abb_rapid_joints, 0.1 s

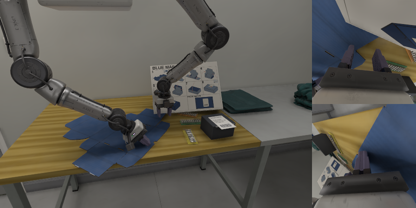R joints 16 -1 -103 58 17 -15 -88, 128 179 16, -3 67 -74, 3 -74 -68, 0. L joints -8 51 -100 96 -21 -48 -64, -90 303 38, 0 0 -100, -9 100 0, 50. Torso joints 648. Base. Camera 771 117 480, -91 15 -40, 16 99 -1
T_ROB_R: MoveAbsJ [15.9,-1.3,-102.9,58.3,17.0,-14.8,-87.7], vmax, fine, tool0;
T_ROB_R: g_MoveTo 0.0;
T_ROB_L: MoveAbsJ [-7.8,51.2,-100.0,95.9,-21.2,-47.9,-63.7], vmax, fine, tool0;
T_ROB_L: g_MoveTo 49.7;
Set_torso [648.1];
Set_base [0.0,0.0,0.0];

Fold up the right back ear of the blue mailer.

T_ROB_R: MoveAbsJ [15.8,-2.2,-103.5,55.7,17.4,-13.7,-87.8], vmax, fine, tool0;
T_ROB_R: g_MoveTo 1.5;
T_ROB_L: MoveAbsJ [-8.6,52.0,-99.5,94.4,-22.6,-46.0,-61.9], vmax, fine, tool0;
T_ROB_L: g_MoveTo 89.7;
Set_base [0.0,0.1,0.0];
